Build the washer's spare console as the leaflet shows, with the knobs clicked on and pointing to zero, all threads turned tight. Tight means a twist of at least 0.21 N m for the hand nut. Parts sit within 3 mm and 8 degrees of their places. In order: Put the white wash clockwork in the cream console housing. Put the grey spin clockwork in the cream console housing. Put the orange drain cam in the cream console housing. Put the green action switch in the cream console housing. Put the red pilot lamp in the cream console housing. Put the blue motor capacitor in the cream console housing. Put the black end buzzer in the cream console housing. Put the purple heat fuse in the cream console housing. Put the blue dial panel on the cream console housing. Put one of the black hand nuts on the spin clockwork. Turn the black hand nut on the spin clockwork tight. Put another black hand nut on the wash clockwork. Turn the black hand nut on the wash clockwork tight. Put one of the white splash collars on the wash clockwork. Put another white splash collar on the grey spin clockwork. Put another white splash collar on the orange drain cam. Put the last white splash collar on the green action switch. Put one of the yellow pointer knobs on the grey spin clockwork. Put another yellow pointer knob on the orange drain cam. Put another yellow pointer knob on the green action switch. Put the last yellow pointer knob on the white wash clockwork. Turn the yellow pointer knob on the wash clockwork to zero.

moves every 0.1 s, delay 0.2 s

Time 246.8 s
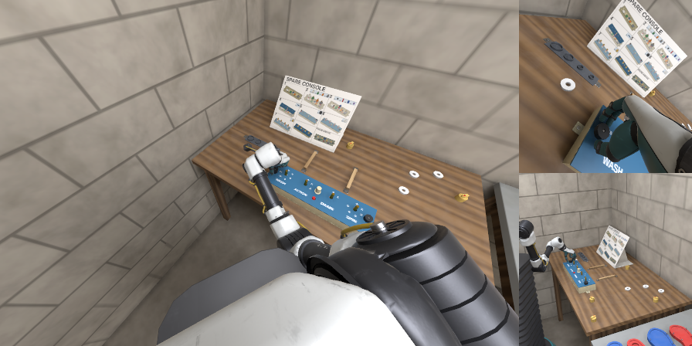C552 R518658379500600499539501592032t515522625i524570626m506569625r490541558l478541552e529630282 E475552

R499498499500444501500r500501503l500500502
R499498499500444501500r500500502
R499498499499446501500r500500502
R500498500499445501500t500506500i500494500m500494500l501500502
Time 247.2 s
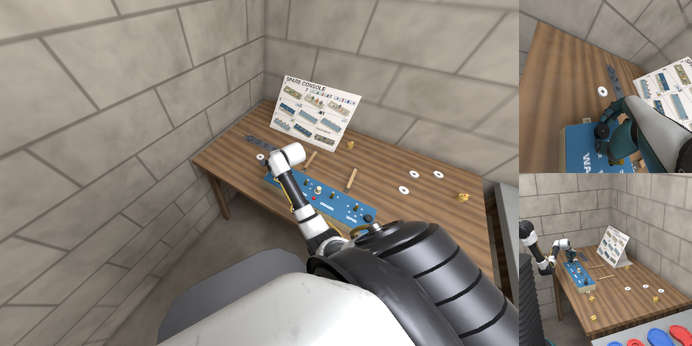C552 R518658379501600500460501592031t515523625i524570626m506569626r490540564l478539557e550629283 E475552

R500499500499446501500
R500499500499453502500t500503500i500494500m500494500
R499498500499472502500t500503499i500498499m500498499
R499498499499497501500t501511497i499494498m500497498r500500499l500500499
